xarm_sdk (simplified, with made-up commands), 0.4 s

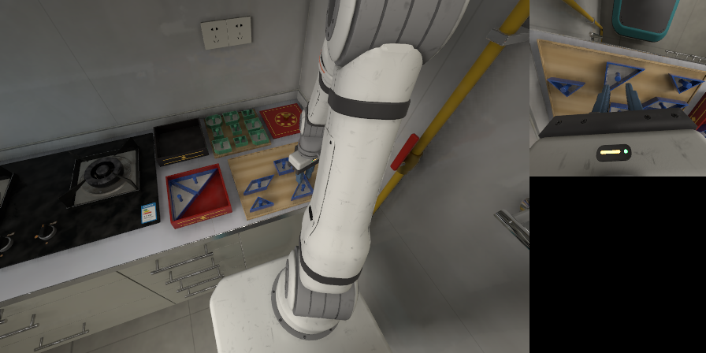R 382 -140 79, 0 0 -100, -27 96 0, 28. Base. Camera -7 126 688, 57 -19 -80, -32 -95 0
arm.set_servo_cartesian([382.1, -139.7, 79.0, -179.8, -0.1, -164.6])
arm.set_gripper_position(215)
base.move(0.0, 0.0, 0.0)

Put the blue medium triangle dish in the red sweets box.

arm.set_servo_cartesian([374.8, -141.0, 48.1, -179.9, -0.1, -165.0])
base.move(-0.1, 0.0, 0.0)
